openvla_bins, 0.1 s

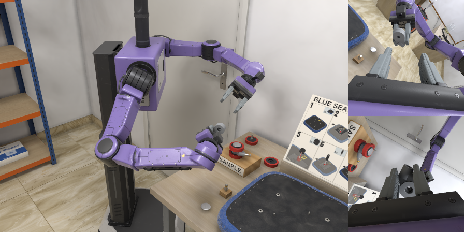R 143 62 1166, 23 -31 92, -57 -81 -13, 30. L 218 -45 1222, -58 66 -48, -76 -65 3, 56. Base. Camera 883, 0 -88 -47

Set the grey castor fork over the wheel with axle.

131 124 129 135 130 123 56 126 134 122 126 110 134 152 128 128 128
